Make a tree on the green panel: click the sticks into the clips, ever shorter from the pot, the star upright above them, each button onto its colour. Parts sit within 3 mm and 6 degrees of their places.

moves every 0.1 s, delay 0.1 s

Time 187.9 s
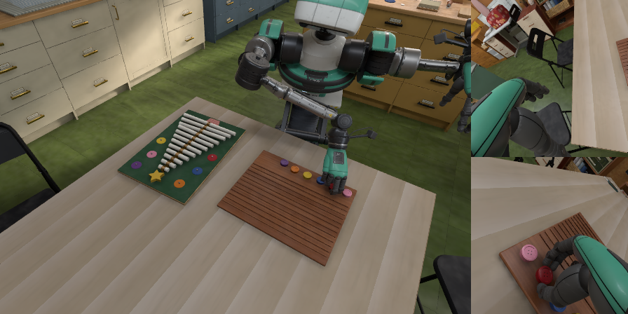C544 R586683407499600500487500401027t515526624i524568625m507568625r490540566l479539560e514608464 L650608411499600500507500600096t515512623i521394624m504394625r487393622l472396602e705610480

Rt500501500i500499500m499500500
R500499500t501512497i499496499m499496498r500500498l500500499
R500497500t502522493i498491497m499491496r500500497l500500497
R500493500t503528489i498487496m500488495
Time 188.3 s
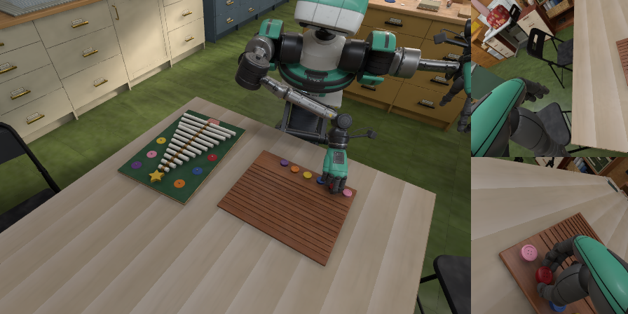C544 R586682407499600500487500401025t515527625i524567626m506566625r490540566l479539560e514608464 L650608411499600500507500600096t515512623i521394624m504394625r487393622l472396602e705610480

R500489500t502526490i498486495m500488495r500500497l501500497
R499485501t502526490i498485495m500487495r500500497l501501497
R492482503500501500500
R483480506500502500500r500500497l500500498e483486507
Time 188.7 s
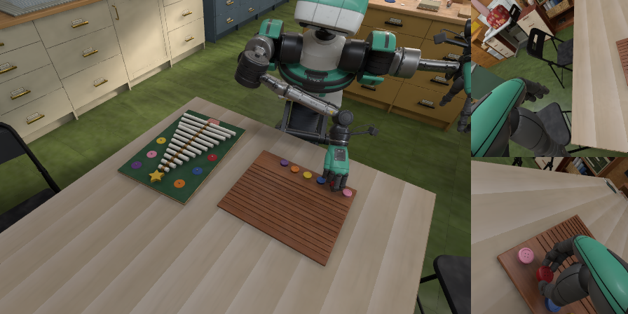C544 R586678407499600500487500401021t515530624i524566625m506566625r491540562l479539556e514606465 L650608411499600500507500600096t515512623i521394624m504394625r487393622l472396602e705610480

R470481510500503500500m499486495r500500497l500500498e472484512
R458484515500504500500e463486517
R450488518500505500500e456491522
R447490519501505500500r499501498l500501498e456492526
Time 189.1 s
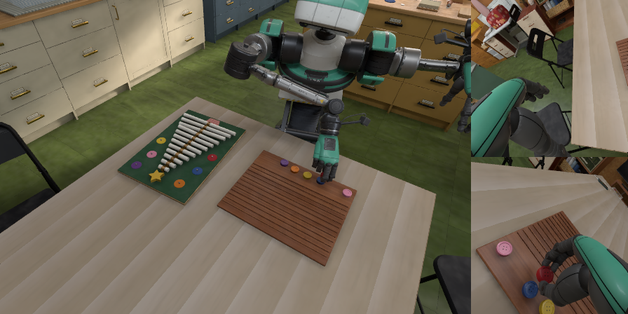C544 R574670411500600499482499402021t514530624i524566625m505565625r491540559l479540553e503600470 L650608411499600500507500600096t515512623i521394624m504394625r487393622l472396602e705610480

R446493519501504500500e457493530
R445494519501504500500
R445497519501505501500t504526490r500502499l500501499
R445497519501505501500e462502540
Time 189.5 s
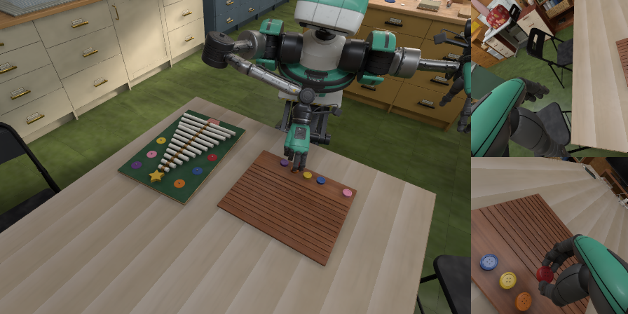C544 R551667419500600500476500403021t514530624i524566625m505565625r490541557l479541551e484598482 L650609411499600500507500600096t515512623i521394624m504394625r487393622l472396602e705610480

R445498519500504500500e464503545
R445498519500504500500e466506549
R445500519501505500500e472511548
R445500518501505501500e476511550
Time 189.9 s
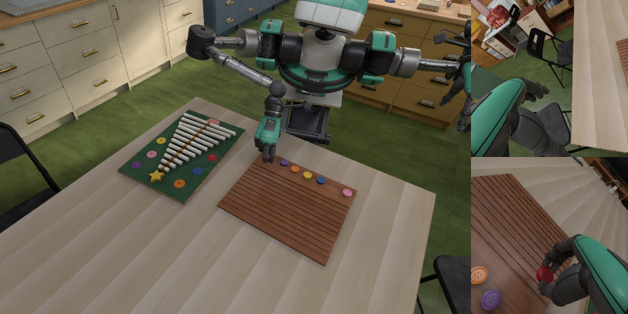C544 R528666427500600499470500405021t515530624i524566625m505565625r490542556l478542551e468600501 L650608411499600500507500600096t515512623i521394624m504394625r487393622l472396602e705610480

R445502518500505501500e479514553
R446501519500504500500e484516554
R446504520501504500500
R446504518500505501500
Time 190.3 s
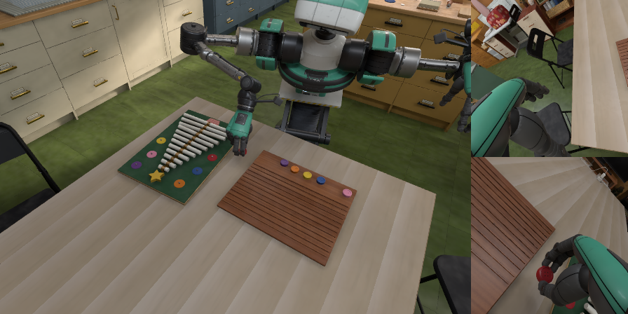C544 R504667435500600500463500407021t515530624i524566625m505565625r490542556l478542551e459606523 L650608411499600500507500600096t515512623i521394624m504394625r487393622l472396602e705610480

R447505517500505501500
R450507517500505500500
R459509514500504500500
R468510511500504501500
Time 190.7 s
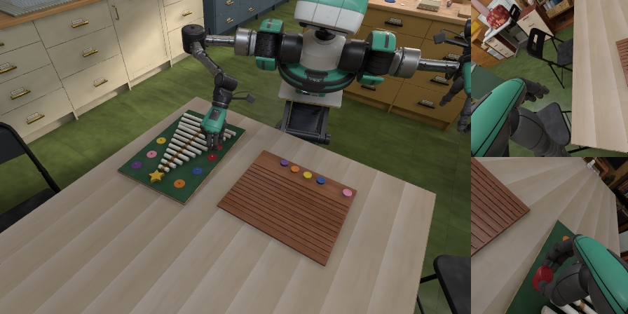C544 R482669443500600500457500410021t515530624i524566625m505565625r490542556l478542551e458615543 L650608411499600500507500600096t515512623i521394624m504394625r487393622l472396602e705610480

R480509507500503501500
R489508504500503500500
R496504501
R499501500
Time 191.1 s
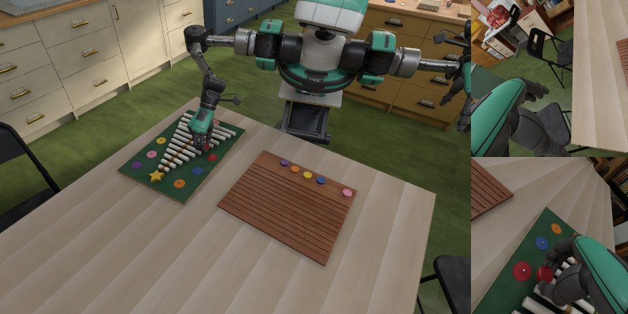C544 R473673446500600500453500412021t515530624i524566625m505565625r490542556l478542551e459617549 L650608411499600500507500600096t515512623i521394624m504394625r487393622l472396602e705610480

hold
hold
R507500497
R515501493
R518502491501500501500
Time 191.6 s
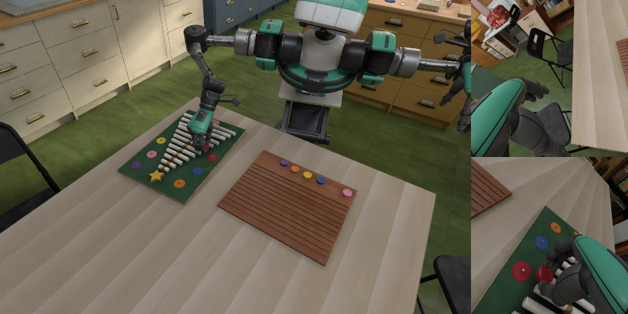C544 R473674446500600500452500412021t515530624i524566625m505565625r490542556l478542551e459617549 L650608411499600500507500600096t515512623i521394624m504394625r487393622l472396602e705610480

R517504492
R510510495
R503515499t503526490i497484495m501487494r500501500
R499514500
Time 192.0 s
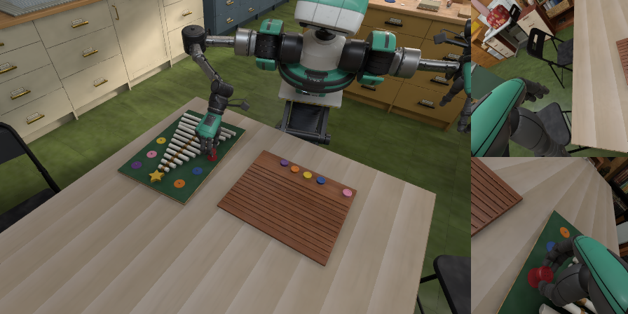C544 R480676442499600501452500412021t515530624i524566625m505565625r490542556l478542551e458615542 L650608411499600500507500600096t515512623i521394624m504394625r487393622l472396602e705610480

R498510500
R499507500
R500505500
R501505500
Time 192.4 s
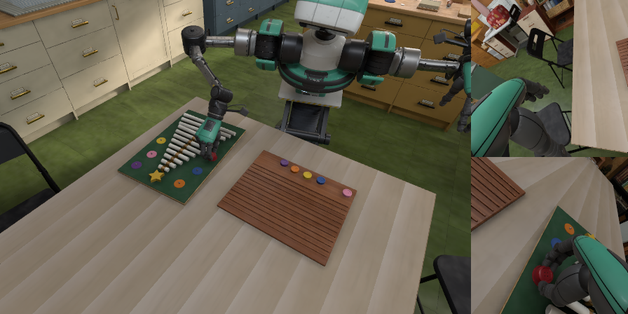C544 R479681442499600501452500412021t515529624i524566625m507565625r490543556l478542551e458615541 L650608411499600500507500600096t515512623i521394624m504394625r487393622l472396602e705610480

R501507500
hold
hold
R500503501501499499500t503521494i498489497m499491497
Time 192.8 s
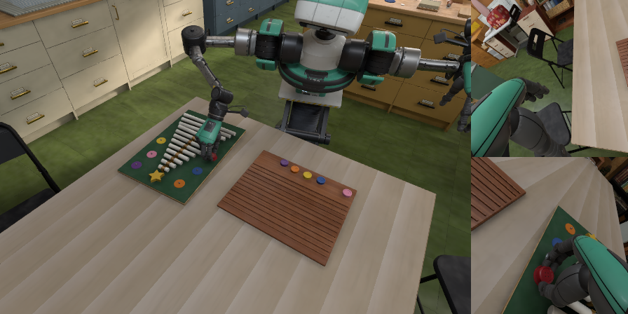C544 R479682442499600500452499412021t514529624i523565625m507565624r490543556l478542551e458615540 L650608411499600500507500600096t515512623i521394624m504394625r487393622l472396602e705610480

R500501501t501507498i499496499m500497499
R500501501t500499500i500501500m500501500
R500501501t500499500i500501500
R500499501t500498500i500502500m500502500
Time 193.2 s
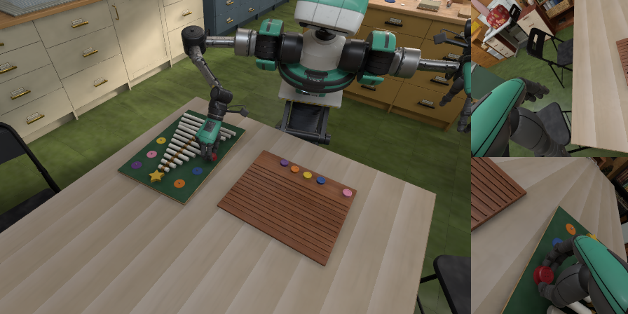C544 R479682442499600501453500412024t514528624i523566625m506566625r490543556l478542551e458616541 L650608411499600500507500600096t515512623i521394624m504394625r487393622l472396602e705610480

R500496501t500498500i500502500m500502500
R500492500t500493500i500505500m500506500r500499501l500499501
R502487500i500507500m500507500r500500503
R507481499500499500500t501496500i500504500m500504500r500499504l500499504
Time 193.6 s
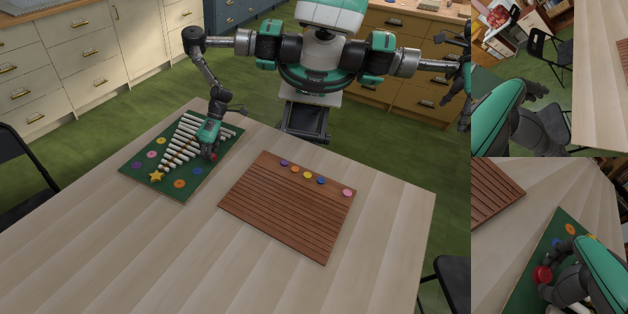C544 R479680442500600501453501412030t514524624i524570625m506569625r490543556l478541551e458616541 L650608411499600500507500600096t515512623i521394624m504394625r487393622l472396602e705610480

R514478498500497500500i500501500r500497505l500499503
R527479495500495500500r500498506l501499506e498489486
R539482492500494500500e500484476
R548485491500494500500r500501503l500500503
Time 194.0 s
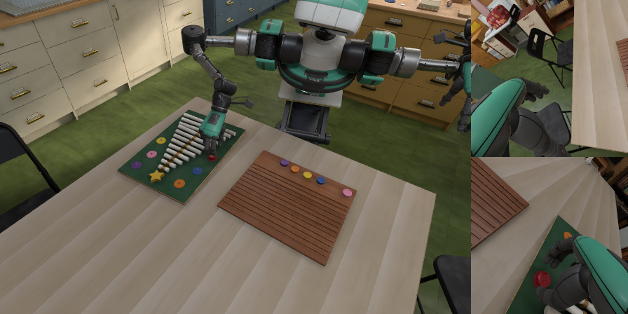C544 R486672441500600501456501410038t515520624i524574625m506574625r490540562l478540555e457613539 L650608411499600500507500600096t515512623i521394624m504394625r487393622l472396602e705610480

R552490491500494500500r500500502l500500502
R553493491500494500500
R554496490500494499500e511481454
R554498490500494499500
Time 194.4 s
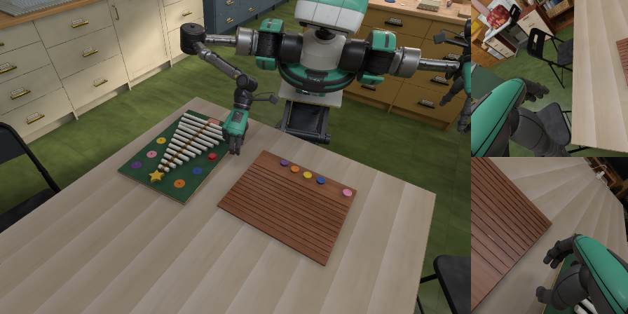C544 R507667437499600500464500407038t515520624i524573625m506574625r490540566l478539559e459606523 L650608411499600500507500600096t515512623i521394624m504394625r487393622l472396602e705610480

R554499490500494500500
R554500490500493500500e524487452
R554502490500493500500e528489453
R552505490500494499500e529493457
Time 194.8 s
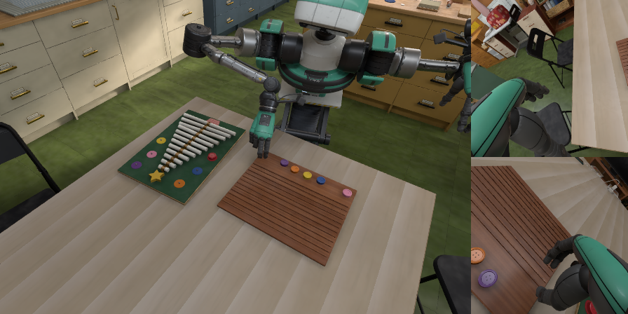C544 R530667432499600500473500404038t515520624i524573625m506574625r490540566l479539559e467600503 L650608411499600500507500600096t515512623i521394624m504394625r487393622l472396602e705610480

R549508491500494499500
R540510493500494499500
R531511495500494499500
R519510497499496499500
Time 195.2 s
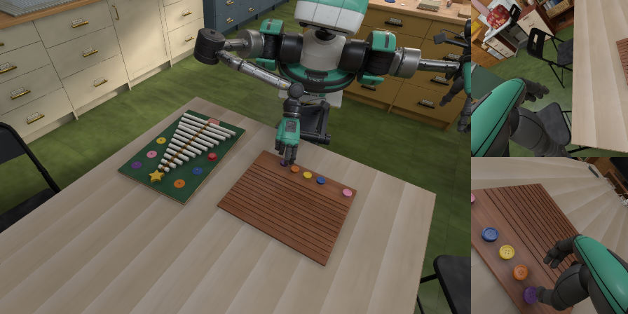C544 R550670428499600501482501402038t515520624i524573625m506574625r490540566l479539559e479598486 L650608411499600500506500600096t515512623i521394624m504394625r487393622l472396602e705610480

R509509498499497500500
hold
hold
R500500501
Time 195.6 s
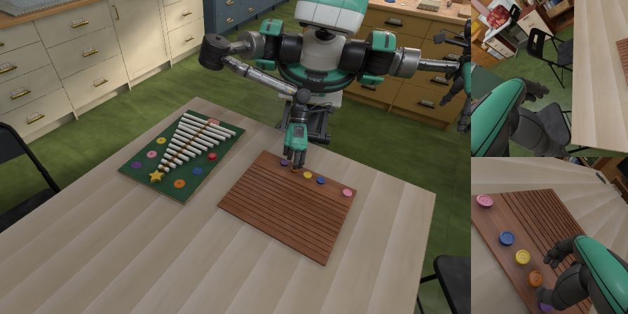C544 R556674427500600500487500401038t515520624i524573625m506574625r490540566l479539559e483600482 L650608411499600500507500600096t515512623i521394624m504394625r487393622l472396602e705610480

hold
R500501500t500499500
R500508499
R500516498500500499500e501507497
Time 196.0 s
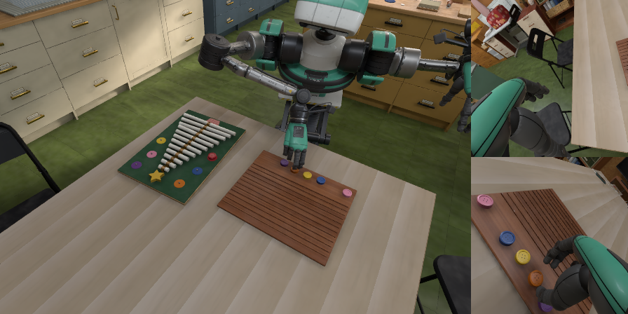C544 R556674427500600500487500401038t515520624i524573625m506574625r490540566l479539559e483601482 L650608411499600500507500600096t515512623i521394624m504394625r487393622l472396602e705610480

R500519499e503508496
R500517500e501508497
R500513500e502506497
R499510500
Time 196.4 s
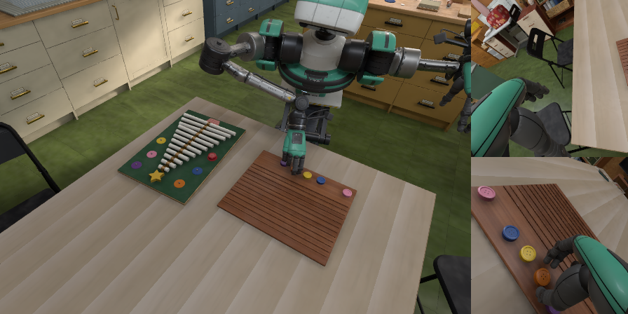C544 R556681427500600500487500401039t515520624i524573625m506574625r490540566l479539559e483604481 L650608411499600500507500600096t515512623i521394624m504394625r487393622l472396602e705610480

hold
R500502501i500501500
hold
Rm500501501
Rt500502501i500499501m500498501
R500500501t500504500i500496500m500496500
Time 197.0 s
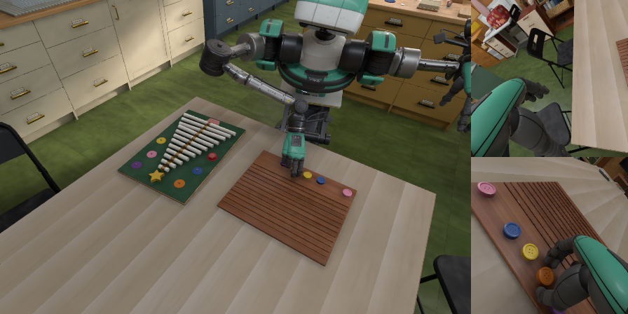C544 R556683427501600500487500401039t515520624i523573625m506573625r490540566l479539559e483605480 L650608411499600500507500600096t515512623i521394624m504394625r487393622l472396602e705610480

R500499501t500505500m500496500
Rt500506500i500494500m500495500
R500499500m500495500
Rt500504500i500496500m500495500
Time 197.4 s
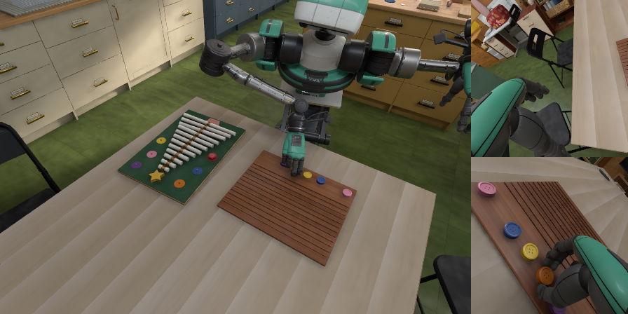C544 R556683427500600500487500401029t515525624i524568625m506569625r490540566l479539559e483605480 L650608411499600500507500600096t515512623i521394624m504394625r487393622l472396602e705610480

Rt500505500i500494500m500495500
Rt500500499i500499500m500495500
Rt501507498i500497499m500498499
R500497500t502518495i499492497m499494497r500500498l500500498
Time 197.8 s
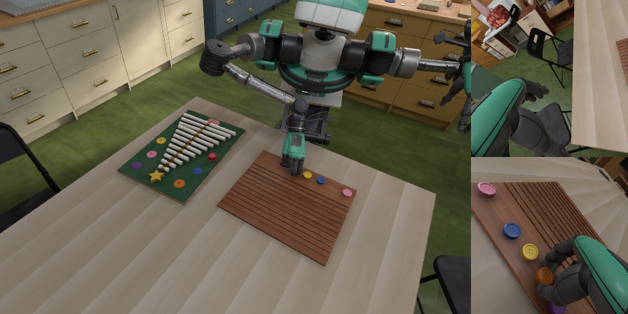C544 R556683427500600500487500401025t515525625i524566626m506565626r490540566l479539559e483605480 L650608411499600500507500600096t515512623i521394624m504394625r487393622l472396602e705610480

R500493500t503527491i498488496m499491495r500500497
R500488501t502525492m499490495l501500497
R499485501i498487496m500489496r500500497
R493482499500501500500t502524492m500489496r500500497l501501498
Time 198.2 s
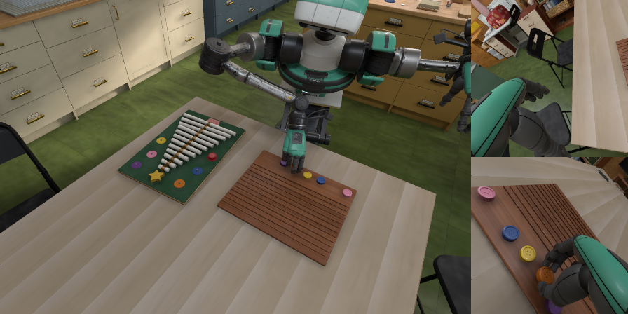C544 R556679427501600500487500401021t515528624i524565625m505564624r491540563l479539557e483604481 L650608411499600500507500600096t515512623i521394624m504394625r487393622l472396602e705610480

R484481498500502500500l500501498
R471482496500504500500t502525491m500488495r500500497l500500498e483491520
R461483495500504500500t502526491i498486496l500500498e480491526
R453487494500504500500r500501497l500501498e475496532
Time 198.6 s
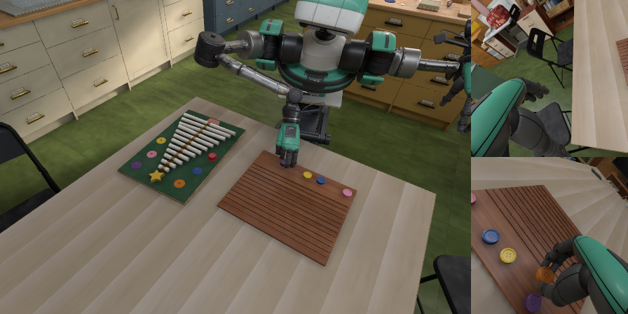C544 R547672426501600500483500402021t515529624i524565625m506564625r491540560l479540554e478600486 L650608411499600500507500600096t515512623i521394624m504394625r487393622l472396602e705610480

R449490494500504501500t502527490i498486495l500501498e476500533
R447493493500505501500
R448493493500505500500i497486495r499501499l500501498
R448495494500505500500
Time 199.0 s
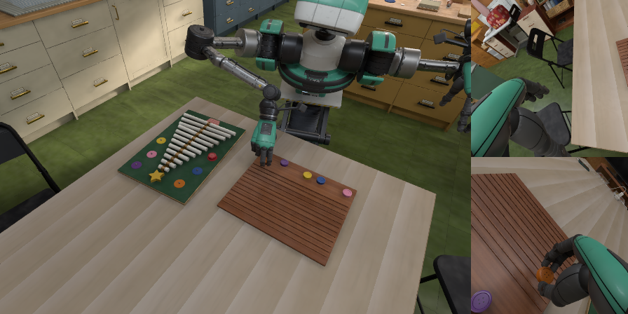C544 R525668423500600500476500403021t515529624i525565625m506565625r491541557l479541552e468600500 L650608411499600500507500600096t515512623i521394624m504394625r487393622l472396602e705610480

R447496493500505500500e486505529
R447498493500505501500r500501499e490505524
R447498493500504501500e491505523
R447500494500504500500e493506520
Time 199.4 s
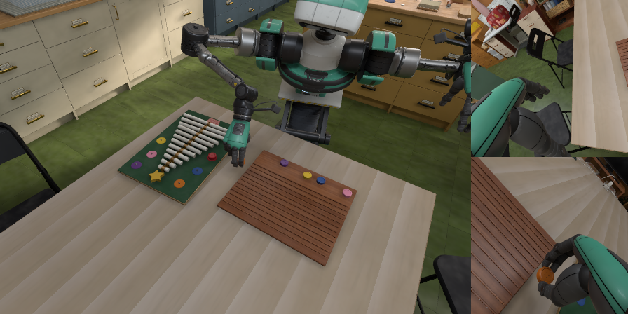C544 R503667420500600500470500405021t515529624i524565625m506564625r490542556l478542551e462603512 L650608411499600500507500600096t515512623i521394624m504394625r487393622l472396602e705610480

R447499493499505500500
R447501493499505501500
R448502493500505501500
R448503493500505500500
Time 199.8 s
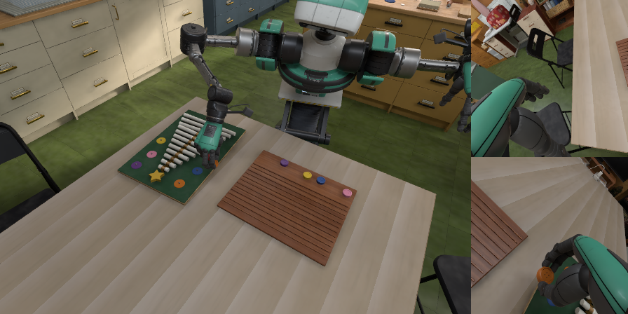C544 R480667418500600500464500407021t515529624i524565625m506564625r490542556l478542550e460606520 L650608411499600500507500600096t515512623i521394624m504394625r487393622l472396602e705610480

R447504493500504500500e499502503
R449506494499504500500e500500500
R453506494499505501500
R460509495499505501500
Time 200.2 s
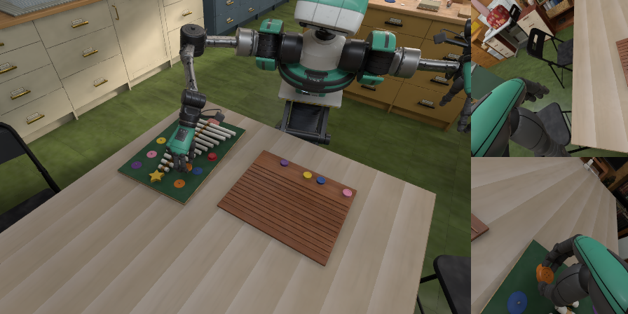C544 R458669415501600500458501409021t515529624i524565625m506564625r490542556l478542550e459607521 L650608411499600500507500600096t515512623i521394624m504394625r487393622l472396602e705610480

R470509496499504500500
R481509498500503500500
R490508499500502501500
hold
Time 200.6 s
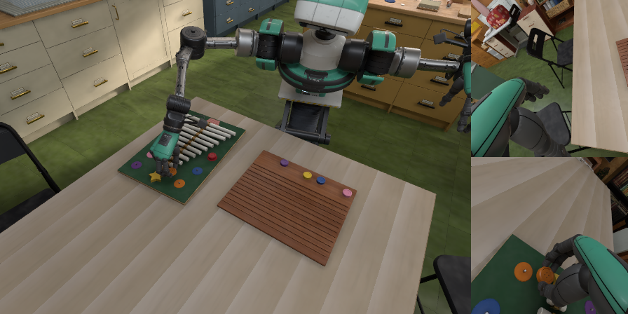C544 R447673414500600500453501412021t515529624i524565625m506564625r490542556l478542550e460608519 L650608411499600500507500600096t515512623i521394624m504394625r487393622l472396602e705610480

R500501500
hold
R500500500
R501500499
R507500496
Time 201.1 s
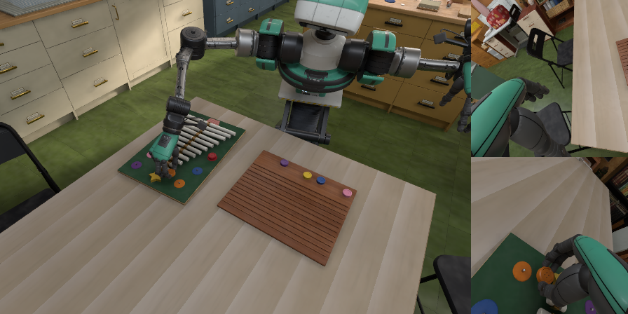C544 R446674414500600500453500412021t515529624i524565625m506564625r490542556l478542550e460609519 L650608411499600500507500600096t515512623i521394624m504394625r487393622l472396602e705610480

R513501493
R517502492
R516503492
R510509495t501527491r500501500
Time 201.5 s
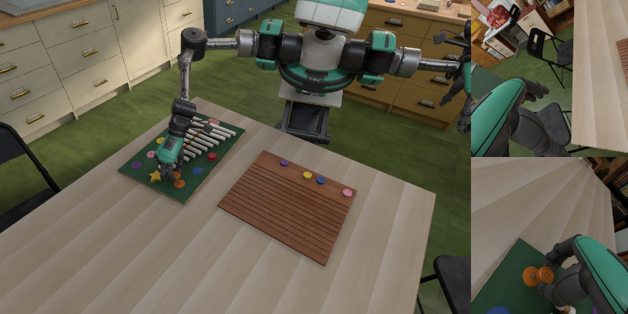C544 R452675411500600500453500412021t515529624i524565625m506564625r490542556l478542550e460608516 L650608411499600500507500600096t515512623i521394624m504394625r487393622l472396602e705610480

R503516498
R499515500
R498509500
R499506500e501498497
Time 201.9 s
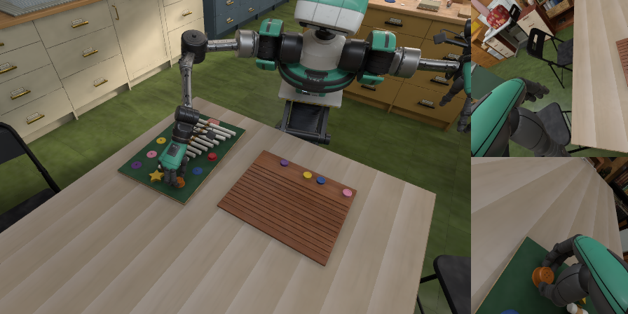C544 R453680410499600500453500412021t514528624i524565625m506565625r490543556l478542551e461610514 L650608411499600500507500600096t515512623i521394624m504394625r487393622l472396602e705610480

R500506500
R500505500
R500507501
hold
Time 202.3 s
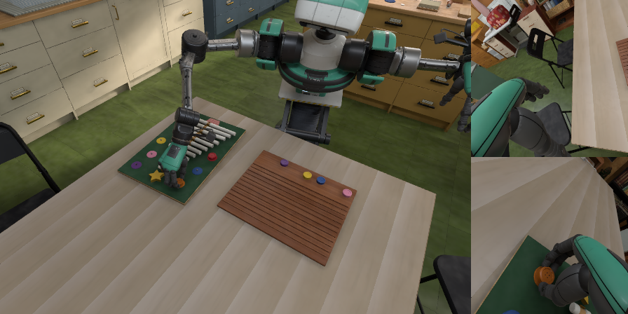C544 R453682410499600500453499412021t513528624i524564625m506565625r490543556l478542551e461609513 L650608411499600500507500600096t515512623i521394624m504394625r487393622l472396602e705610480

Rt504527490
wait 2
R500503500t502514496i499493498m500494498
R500501500t499500500i500499500m500499500
Rt500499500i500501500m500501500
R500501501t500499500i500502500m500502500
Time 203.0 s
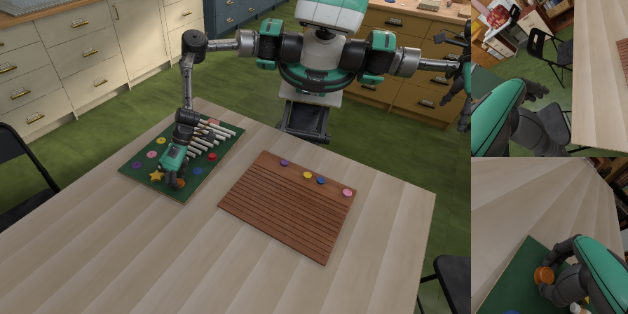C544 R453682409499600500453500412023t513527624i524565625m506565625r490543556l478542551e461610513 L650608411499600500507500600096t515512623i521394624m504394625r487393622l472396602e705610480

R500499501t500499500i500502500m500503500
R500496501t500498500i500503500m500503500
R500491500t501493500i500508500m500508500r500498503l500499503
R501487500t501494500i500507500m500506500r500499503
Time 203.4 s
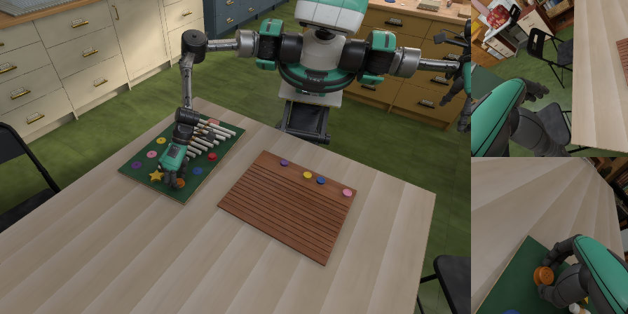C544 R453681410499600500453500412029t513525624i524568625m506568625r490543556l478542551e461609513 L650608411499600500507500600096t515512623i521394624m504394625r487393622l472396602e705610480

R509483500500499500500t501497500i500504500r500498506l501498506
R518481500501498500500r500500504l500499503
R532482498500496500500t501500500r500500504
R544485497500495500500r500500502l500499503e502493496
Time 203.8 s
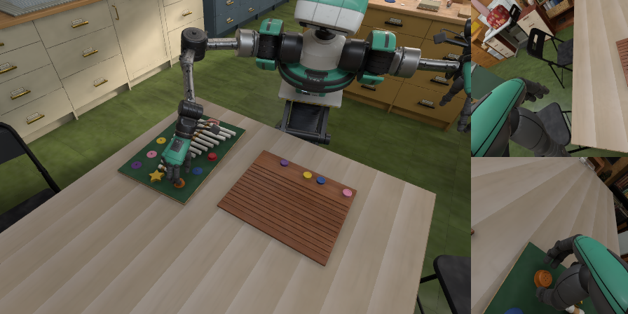C544 R458674409499600500454500411039t514520624i524574625m506574625r490541562l478540556e461608514 L650608411499600500507500600096t515512623i521394624m504394625r487393622l472396602e705610480

R552488498501494500500r500500502l501499503e504491491
R555490497501494500500r500500502e505491489
R556492497500494500500r500500502l500500502e507491485
R556495498500494499500r500499501l500500501e509492481
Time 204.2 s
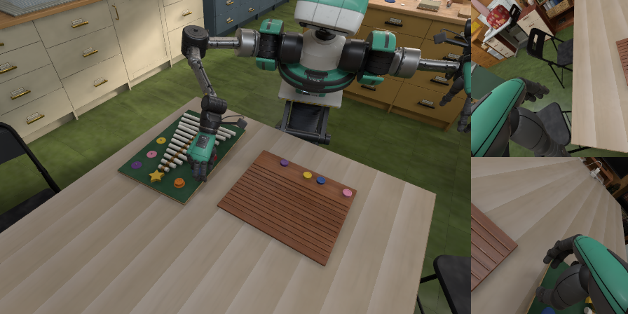C544 R480669408499600500462500408039t515520624i524574625m506574625r490541565l479539559e463605511 L650608411499600500507500600096t515512623i521394624m504394625r487393622l472396602e705610480

R557495497500494499500r500499501
R557497497501494500500
R557497497500494500500
R557497497500494499500e518492473
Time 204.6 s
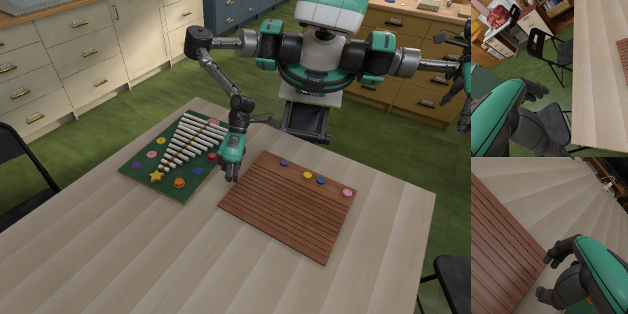C544 R504667406499600500470500405039t515520624i524574625m506574625r490540566l479539560e467602502 L650608411499600500507500600096t515512623i521394624m504394625r487393622l472396602e705610480

R557498497500495499500e520490473
R557498497500495500500
R558500497500494500500
R557500497500494500500e527496472
